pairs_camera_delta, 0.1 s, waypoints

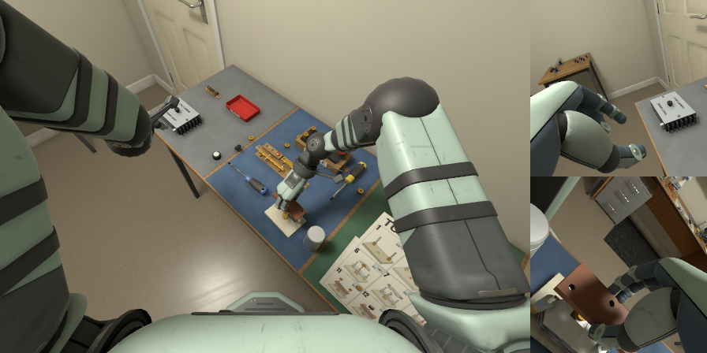R 72 77 701, 0 53 85, -76 55 -34, 35, tips 13 14 105, 20 62 105, 5 62 105, -8 36 47. L -262 -135 574, 19 -1 98, 81 57 -15, 18, tips 13 -18 105, 13 -61 106, 6 -37 62, -9 -34 55. Base. Head 0 58. Camera 746, 0 -53 -85

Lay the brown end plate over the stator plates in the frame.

R: position x=+0 y=+0 z=+0 rotation rx=-0.3 ry=+0.1 rz=+0.0 grip=-14 thumb thumb_x=+0 thumb_y=+15 thumb_z=-3 index index_x=-1 index_y=-7 index_z=-1 middle middle_x=+0 middle_y=-7 middle_z=-2 ring ring_x=+0 ring_y=-1 ring_z=+0 | L: position x=-1 y=+0 z=+0 rotation rx=-0.3 ry=+0.3 rz=+0.6 grip=+1 thumb thumb_x=+0 thumb_y=+0 thumb_z=+0 index index_x=+0 index_y=-1 index_z=+0 middle middle_x=+0 middle_y=+0 middle_z=+0 ring ring_x=+0 ring_y=+0 ring_z=+0 | base forward=+0 left=+0 turn_left=+0.0 | head pan=-0.1 tilt=-0.1
